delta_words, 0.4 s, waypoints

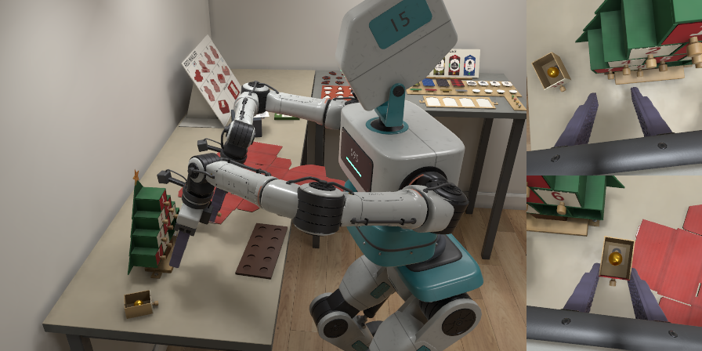R -159 787 1157, -34 94 7, 20 0 98, 46. L -230 779 965, -34 94 4, 9 -1 100, 56. Base. Camera 1649, -1 50 86, 100 3 0

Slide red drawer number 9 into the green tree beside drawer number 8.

R left 9 near 64 cw 1 close 1 L left 8 up 9 near 76 ccw 14 B500500500
